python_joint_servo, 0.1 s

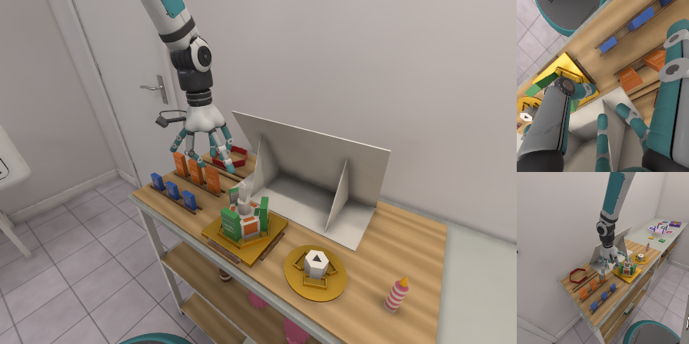R joints 6 37 117 -7 26 6, 512 -59 178, -1 -6 -100, 100 -10 -1, 46, tips 0 -31 146, 112 -36 129, 18 25 147, -19 25 146, -113 -37 129. Torso joints 874. Base. Camera 107 -462 497, 71 44 -55, 52 -86 -2
arm.servo_j([0.099, 0.653, 2.040, -0.130, 0.459, 0.112])
arm.gripper.move(0.046)
arm.move_thumb(0.000, -0.031, 0.146)
arm.move_index(0.112, -0.036, 0.129)
arm.move_middle(0.018, 0.025, 0.147)
arm.move_ring(-0.019, 0.025, 0.146)
arm.move_little(-0.113, -0.037, 0.129)
torso.move(0.874)
base.move(0.000, 0.000, 0.000)

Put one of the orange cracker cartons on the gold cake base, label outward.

arm.servo_j([0.059, 0.747, 1.948, -0.014, 0.445, 0.049])
arm.move_index(0.113, -0.036, 0.129)
